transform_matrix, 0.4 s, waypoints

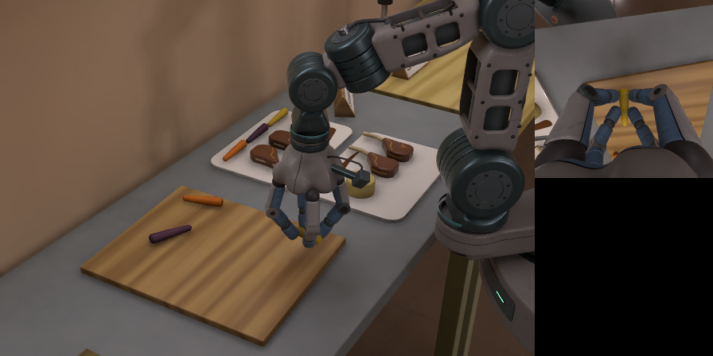R 489 30 78, 0 0 -100, 100 6 0, 26, tips 0 -22 157, 23 0 158, 0 22 157, -20 0 158. Base. Camera 575 990 772, -2 -85 -53, -100 3 -1
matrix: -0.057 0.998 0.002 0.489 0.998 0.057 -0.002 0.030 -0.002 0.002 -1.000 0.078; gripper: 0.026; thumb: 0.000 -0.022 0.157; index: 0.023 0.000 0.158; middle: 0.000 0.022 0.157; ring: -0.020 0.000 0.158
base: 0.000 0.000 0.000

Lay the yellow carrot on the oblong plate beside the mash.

matrix: 0.396 0.918 0.003 0.435 0.918 -0.396 -0.001 -0.021 0.000 0.003 -1.000 0.079; gripper: 0.011; thumb: 0.000 -0.020 0.157; index: 0.018 0.001 0.156; middle: -0.001 0.019 0.156; ring: -0.016 0.001 0.156
